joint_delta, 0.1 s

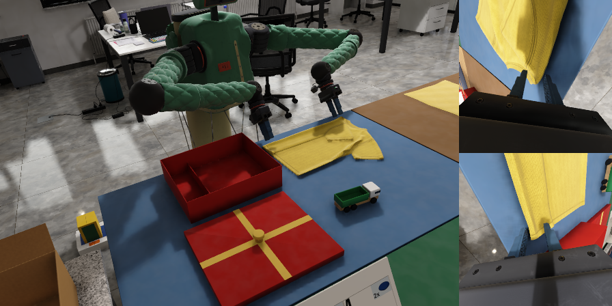R joints 101 45 -115 144 -135 90 27, 567 -150 41, 60 -14 -79, 77 -18 61, 34. L joints 73 62 -83 137 -137 73 -23, 647 203 41, 60 -14 -79, -77 17 -62, 34. Torso joints 566. Camera 1487 -993 761, -70 48 -53, 62 78 -10

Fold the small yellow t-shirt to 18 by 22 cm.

R503500507505516503500500 L505507505512516508499500
